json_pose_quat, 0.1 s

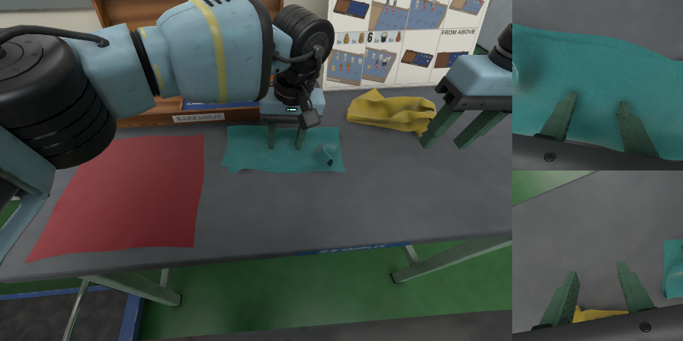R 453 -322 112, 0 -1 -100, 9 100 -1, 45. L 557 -91 14, 0 0 -100, 12 99 0, 48. Base. Head -4 53. Camera 230 -5 354, 60 -4 -80, -7 -100 0
{"right": {"position": [0.453, -0.322, 0.112], "rotation": [0.000, 0.044, 0.999, -0.005], "gripper": 0.045}, "left": {"position": [0.557, -0.091, 0.014], "rotation": [0.001, -0.058, -0.998, 0.001], "gripper": 0.048}, "base": [0.000, 0.000, 0.000], "head": [-0.069, 0.926]}

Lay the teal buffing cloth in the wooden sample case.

{"right": {"position": [0.453, -0.322, 0.111]}, "left": {"position": [0.557, -0.091, 0.011], "rotation": [0.002, -0.058, -0.998, 0.002]}}
